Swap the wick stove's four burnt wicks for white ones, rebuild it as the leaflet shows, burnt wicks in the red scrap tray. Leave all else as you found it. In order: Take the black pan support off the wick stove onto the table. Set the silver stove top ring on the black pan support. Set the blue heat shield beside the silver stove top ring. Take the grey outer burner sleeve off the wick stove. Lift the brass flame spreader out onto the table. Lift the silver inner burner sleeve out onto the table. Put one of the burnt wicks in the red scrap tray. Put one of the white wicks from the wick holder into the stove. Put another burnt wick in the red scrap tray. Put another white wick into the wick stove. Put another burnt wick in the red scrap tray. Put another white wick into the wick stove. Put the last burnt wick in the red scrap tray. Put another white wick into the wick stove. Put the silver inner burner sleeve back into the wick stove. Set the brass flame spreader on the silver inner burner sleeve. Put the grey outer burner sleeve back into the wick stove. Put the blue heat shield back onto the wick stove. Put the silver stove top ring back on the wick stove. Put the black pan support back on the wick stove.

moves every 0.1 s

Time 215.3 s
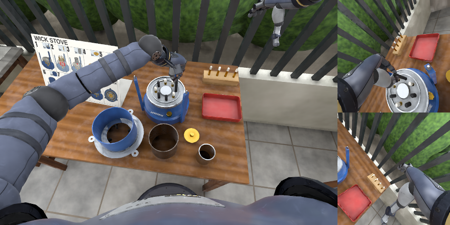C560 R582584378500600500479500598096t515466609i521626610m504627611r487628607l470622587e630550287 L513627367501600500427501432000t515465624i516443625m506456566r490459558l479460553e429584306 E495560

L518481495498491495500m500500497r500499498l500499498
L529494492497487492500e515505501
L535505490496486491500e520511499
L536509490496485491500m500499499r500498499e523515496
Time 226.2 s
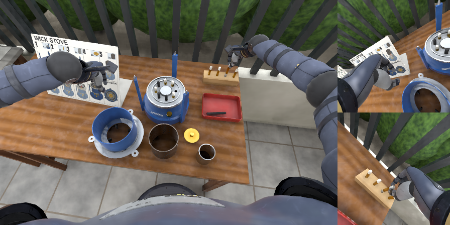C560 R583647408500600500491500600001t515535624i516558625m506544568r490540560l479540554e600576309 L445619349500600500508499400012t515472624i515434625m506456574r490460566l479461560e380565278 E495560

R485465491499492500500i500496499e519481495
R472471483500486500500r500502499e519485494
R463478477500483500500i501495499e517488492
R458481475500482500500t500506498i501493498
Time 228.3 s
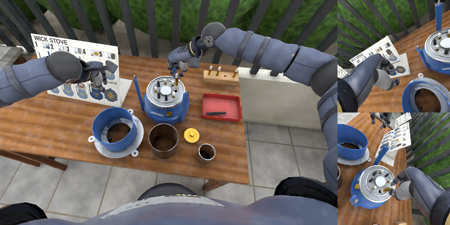C560 R513624367501600500410500543001t515535624i516558626m507544566r490542559l478541553e599569312 L445619349500600500508500400012t515472624i515434625m506456574r490460566l479461560e380565278 E495560

hold
hold
hold
R500502498500500502500
R500504498501500503500
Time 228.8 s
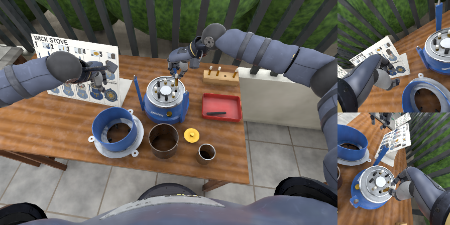C560 R513625367499600500410499544001t515535624i516558626m507544566r490542559l478541553e600570312 L445619349500600500508500400012t515472624i515434625m506456574r490460566l479461560e380565278 E495560

R500504499
R500503500
R500505500
R500508499
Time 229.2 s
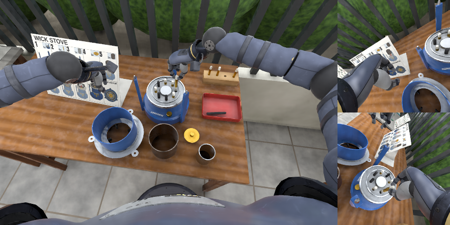C560 R513627367498600501410498544001t515535624i516558626m507544566r490542559l478541553e600571311 L445619349500600500508500400012t515472624i515434625m506456574r490460566l479461560e380565278 E495560

R500513499e498502500
R500518500
R500523500 L500500500
R500527500
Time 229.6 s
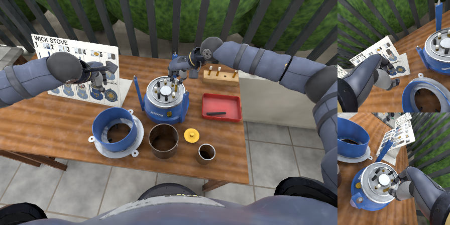C560 R513636367498600501410498544001t515535624i516558626m507544566r490542559l478541553e599574311 L445619349500600500508500400012t515472624i515434625m506456574r490460566l479461560e380565278 E495560

R500524500
R500519500
R501514500
R501509500
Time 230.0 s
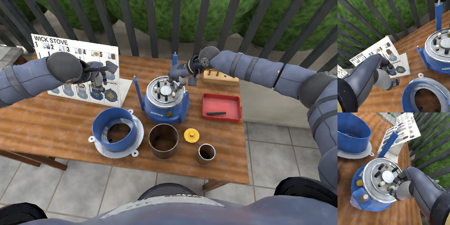C560 R513644367498600501410498544001t515535624i516558626m507544566r490542559l478541553e597578310 L444619349500600500508500400012t515472624i515434625m506456574r490460566l479461560e380565278 E495560

R500504500
hold
hold
R500501499t500503499i501496499l501500501
R500502499t500501500i500499500l500500501
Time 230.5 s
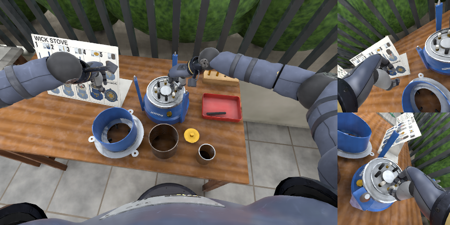C560 R513644367498600501410498544001t515535624i516558626m507544566r490542559l478541554e597579310 L444619349500600500508500400012t515472624i515434625m506456574r490460566l479461560e380565278 E495560

R500502500t500499500i500501500l500500499
Rt500498500i499502500l500500499
Rt500496500i499504500
Rt500495500i499505500
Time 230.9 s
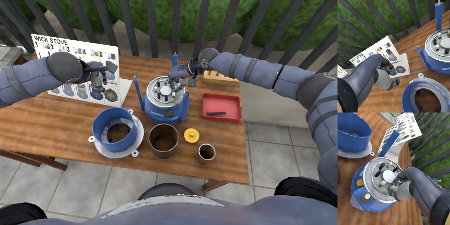C560 R513645367498600501410498544005t515532624i515561626m507544566r490542559l478541553e597579310 L444619349500600500508500400012t515472624i515434625m506456574r490460566l479461560e380565278 E495560

Rt500495500i499506500m500499503r500499503l500500502
Ri500504500m500498504r500498503
Rm500498504r500498504l501498503
Rm500499503r500499503l501498503
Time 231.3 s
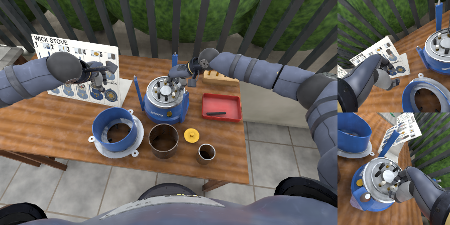C560 R513645367498600501410498544011t515528624i515565626m507542571r490540563l478539556e597579310 L444619349500600500508500400012t515472624i515434625m506456574r490460566l479461560e380565278 E495560

Rm500500502l501499503
Rm500501502r500500502
R500498500r500500502l500500502
R500490500
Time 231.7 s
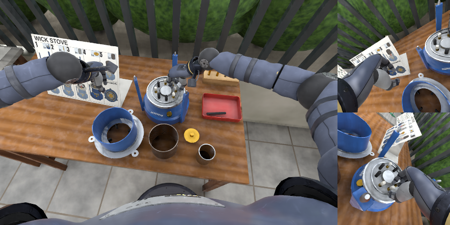C560 R513644367498600501410498544011t515528624i515566626m507543573r490540566l479539558e597579310 L444619349500600500508500400012t515472624i515434625m506456574r490460566l479461560e380565278 E495560

R500481499500501500500m499501502
R499477498500505500500l500500501
R497477496500510499500
R492480491499514499500e503489503
